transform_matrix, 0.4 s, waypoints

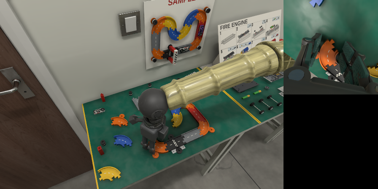R 533 60 23, 0 0 -100, 71 -71 0, 51. Base. Camera 260 127 583, 69 -9 -72, -18 -98 -5
matrix: 0.708 0.707 0.004 0.533 0.707 -0.708 -0.001 0.060 0.002 0.004 -1.000 0.023; gripper: 0.051
base: 0.000 0.000 0.000

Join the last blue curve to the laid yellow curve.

matrix: 0.701 0.713 0.004 0.534 0.713 -0.701 -0.001 0.066 0.002 0.004 -1.000 0.041
